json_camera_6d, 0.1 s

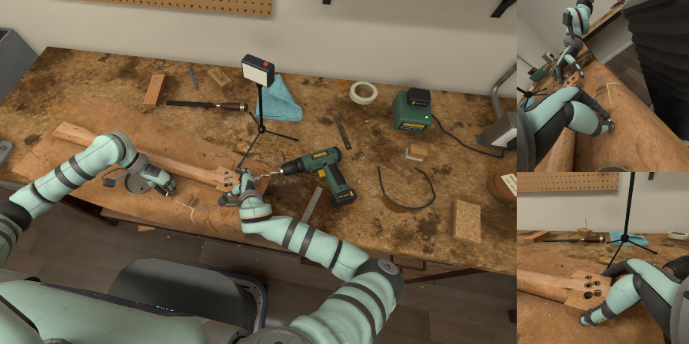R -79 33 799, -61 6 79, 42 -82 38, 67, tips 13 -2 105, 18 78 106, 4 78 106. L -281 65 806, 2 63 78, -99 -8 8, 0, tips 12 -30 105, 13 -49 105, 5 -37 61. Base. Camera 750, -4 -45 -89
{"right": {"position": [-0.079, 0.033, 0.799], "rotation": [-0.672, -0.567, -0.476, 0.421, -0.821, 0.385], "gripper": 0.067, "thumb": [0.013, -0.002, 0.105], "index": [0.018, 0.078, 0.106], "middle": [0.004, 0.078, 0.106]}, "left": {"position": [-0.281, 0.065, 0.806], "rotation": [-0.111, 0.776, -0.621, -0.994, -0.076, 0.082], "gripper": 0.000, "thumb": [0.012, -0.030, 0.105], "index": [0.013, -0.049, 0.105], "middle": [0.005, -0.037, 0.061]}, "base": [0.000, 0.000, 0.000]}

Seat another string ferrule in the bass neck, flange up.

{"right": {"position": [-0.079, 0.033, 0.799], "rotation": [-0.671, -0.570, -0.475, 0.421, -0.820, 0.389], "gripper": 0.052, "thumb": [0.014, 0.024, 0.105], "index": [0.017, 0.060, 0.106], "middle": [0.003, 0.068, 0.106]}, "left": {"position": [-0.281, 0.066, 0.808], "rotation": [-0.111, 0.775, -0.622, -0.994, -0.076, 0.082], "gripper": 0.000, "thumb": [0.012, -0.033, 0.104], "index": [0.013, -0.046, 0.105], "middle": [0.005, -0.037, 0.061]}, "base": [0.000, 0.000, 0.000]}
